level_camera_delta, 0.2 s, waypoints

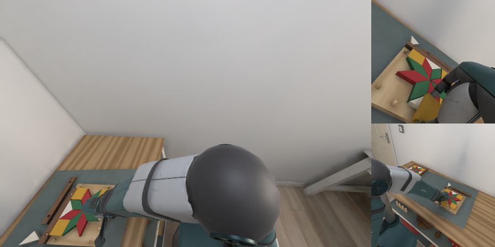R -336 601 96, -11 99 -3, -97 -10 23, 30, tips 15 15 124, 15 76 125, 7 44 69. Base. Camera 680, 0 71 71, 100 0 0

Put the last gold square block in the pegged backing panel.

R466506451506483509485t500504500i500496500m500500500 B500500500
